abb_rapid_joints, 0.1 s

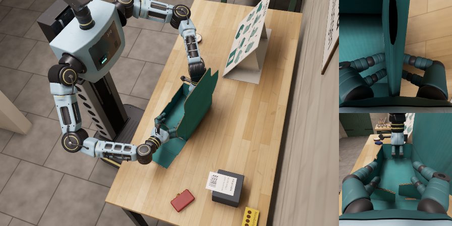R joints 23 41 -34 84 125 -66 0, 478 -100 897, 5 98 -21, 100 -5 0, 70, tips 19 -43 129, 19 43 129, -19 43 129, -19 -43 129. L joints 69 31 -88 84 73 -79 -40, 500 127 806, 0 0 -100, 7 100 0, 19, tips 19 11 110, 19 -25 109, -19 -25 109, -19 11 109. Torso joints 688. Base. Camera 931 -696 2119, -33 43 -84, 87 47 -10
T_ROB_R: MoveAbsJ [23.5,40.8,-33.9,83.9,124.8,-66.2,0.4], vmax, fine, tool0;
T_ROB_R: g_MoveTo 69.5;
T_ROB_R: Set_thumb [18.6,-43.0,129.3];
T_ROB_R: Set_index [18.6,42.8,129.0];
T_ROB_R: Set_middle [-18.6,43.3,129.3];
T_ROB_R: Set_ring [-18.6,-43.0,129.2];
T_ROB_L: MoveAbsJ [69.3,30.8,-88.1,83.9,72.9,-79.5,-39.7], vmax, fine, tool0;
T_ROB_L: g_MoveTo 19.2;
T_ROB_L: Set_thumb [18.6,10.7,109.7];
T_ROB_L: Set_index [18.6,-24.7,109.3];
T_ROB_L: Set_middle [-18.6,-24.7,109.1];
T_ROB_L: Set_ring [-18.6,10.5,109.4];
Set_torso [688.0];
Set_base [0.0,0.0,0.0];

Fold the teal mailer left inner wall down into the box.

T_ROB_R: MoveAbsJ [23.6,40.1,-34.1,82.4,124.8,-66.6,-0.3], vmax, fine, tool0;
T_ROB_R: g_MoveTo 69.9;
T_ROB_R: Set_thumb [18.6,-42.8,128.6];
T_ROB_R: Set_index [18.6,43.1,129.3];
T_ROB_R: Set_middle [-18.6,49.7,129.3];
T_ROB_R: Set_ring [-18.6,-44.8,129.3];
T_ROB_L: MoveAbsJ [69.1,30.4,-88.1,83.1,73.0,-79.3,-40.0], vmax, fine, tool0;
T_ROB_L: g_MoveTo 0.0;
T_ROB_L: Set_thumb [18.6,-0.3,99.7];
T_ROB_L: Set_index [18.6,-4.7,96.3];
T_ROB_L: Set_middle [-18.6,-4.7,96.1];
T_ROB_L: Set_ring [-18.6,-4.5,95.4];
